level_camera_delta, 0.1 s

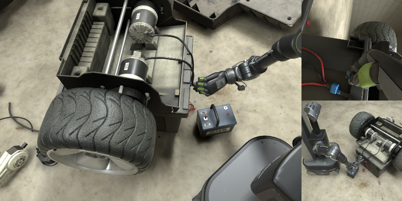R 103 862 516, -78 47 41, -56 -24 -79, 0, tips 8 44 111, 21 54 110, 6 50 61, -12 48 55, -26 46 51. Camera 1119, -9 88 47, 99 10 0

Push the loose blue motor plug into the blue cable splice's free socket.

R496503500t510516495i502485494m500500501r500500500l500500500
